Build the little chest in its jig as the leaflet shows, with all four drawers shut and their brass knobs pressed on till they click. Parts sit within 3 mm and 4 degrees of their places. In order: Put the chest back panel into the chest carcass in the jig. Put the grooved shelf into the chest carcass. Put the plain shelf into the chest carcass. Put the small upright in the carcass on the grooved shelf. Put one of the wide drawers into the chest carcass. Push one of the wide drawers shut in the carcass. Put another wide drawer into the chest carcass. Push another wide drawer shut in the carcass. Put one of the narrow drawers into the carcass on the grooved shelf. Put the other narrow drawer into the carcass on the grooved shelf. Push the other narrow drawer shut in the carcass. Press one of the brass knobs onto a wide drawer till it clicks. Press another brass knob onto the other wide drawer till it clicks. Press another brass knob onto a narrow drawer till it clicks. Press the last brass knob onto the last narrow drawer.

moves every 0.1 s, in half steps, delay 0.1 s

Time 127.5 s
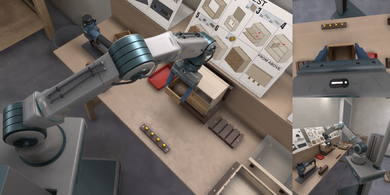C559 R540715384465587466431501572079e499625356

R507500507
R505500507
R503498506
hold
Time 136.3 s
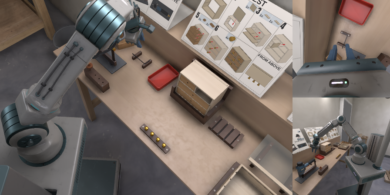C559 R506715453526595520471527408026e481610370

R460566600481448488500
R462572594481452488500
R468576583480454485500e486594587
R474574565480454485500
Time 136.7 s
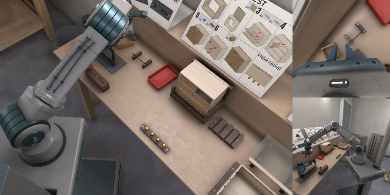C559 R497730476527595515514512402026e480632393

R483560540484464486500
R491540521491476489500
R499518508497486494500
R500508502
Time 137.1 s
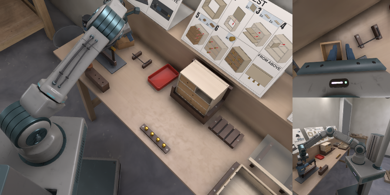C559 R494741484531594512536500407026e478641401

R502502500
hold
hold
hold
R500514500
